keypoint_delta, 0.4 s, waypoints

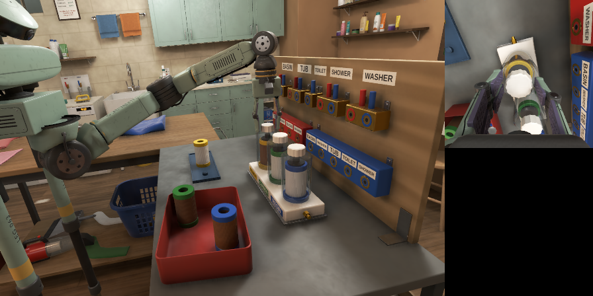R 125 245 831, 0 100 0, 100 0 -6, 52. Base. Camera 435, -3 35 94, 100 9 0

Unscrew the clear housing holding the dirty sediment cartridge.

R500500499537500537463500466 B500500500
